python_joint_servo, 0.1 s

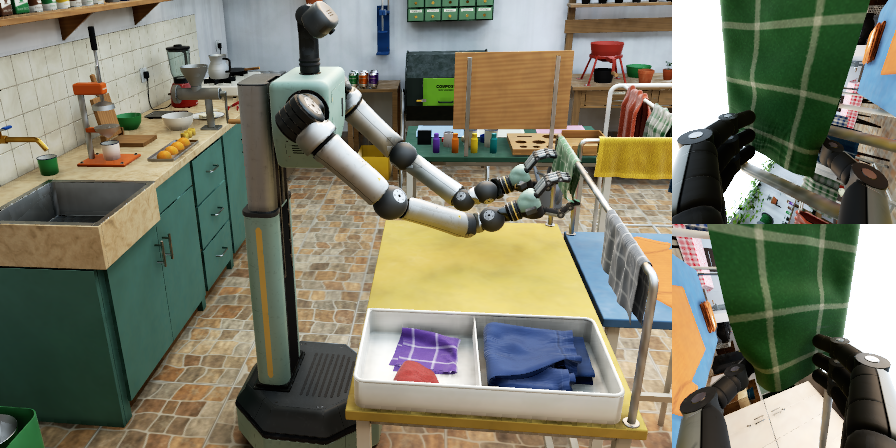R joints 44 4 -62 43 56 7 43, 831 -100 232, 91 0 41, -41 1 91, 65, tips 0 -42 145, 23 41 147, 0 41 147, -23 41 147. L joints 42 10 -64 52 57 2 42, 820 125 238, 92 1 40, 40 1 -92, 66, tips 0 42 145, 23 -41 147, 0 -41 147, -23 -41 147. Torso joints 755. Base. Camera 520 -1960 869, -19 91 -37, 98 19 -4
right.servo_j([0.763, 0.062, -1.084, 0.750, 0.977, 0.114, 0.759])
right.gripper.move(0.065)
right.move_thumb(0.000, -0.042, 0.145)
right.move_index(0.023, 0.041, 0.147)
right.move_middle(0.000, 0.041, 0.147)
right.move_ring(-0.023, 0.041, 0.147)
left.servo_j([0.741, 0.170, -1.122, 0.907, 0.989, 0.032, 0.739])
left.gripper.move(0.066)
left.move_thumb(0.000, 0.042, 0.145)
left.move_index(0.023, -0.041, 0.147)
left.move_middle(0.000, -0.041, 0.147)
left.move_ring(-0.023, -0.041, 0.147)
torso.move(0.755)
base.move(0.000, 0.000, 0.000)

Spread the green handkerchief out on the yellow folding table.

right.servo_j([0.772, 0.080, -1.135, 0.768, 1.002, 0.071, 0.781])
right.gripper.move(0.066)
right.move_thumb(0.000, -0.043, 0.145)
left.servo_j([0.736, 0.182, -1.127, 0.935, 0.993, 0.021, 0.729])
left.move_thumb(0.000, 0.043, 0.145)
torso.move(0.754)
